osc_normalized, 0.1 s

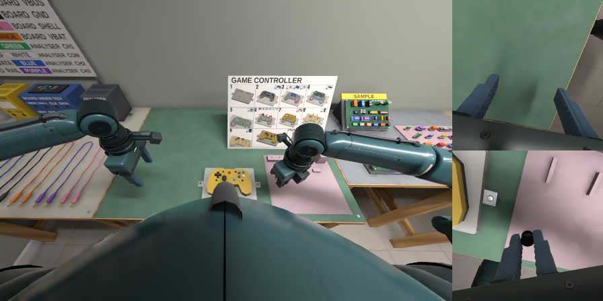R 336 -192 72, 0 -1 -100, 46 -89 1, 16. L 349 256 128, 0 0 -100, -100 2 0, 74. Base. Head 0 52. Camera 105 -1 536, 62 0 -78, -1 -100 0

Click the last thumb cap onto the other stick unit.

[0.032, 0.149, 0.013, -0.004, 0.001, 0.012, 0.83, 0.000, 0.000, 0.000, 0.000, 0.000, 0.000, -0.35, 0.000, 0.000, 0.000, 0.000, 0.000]
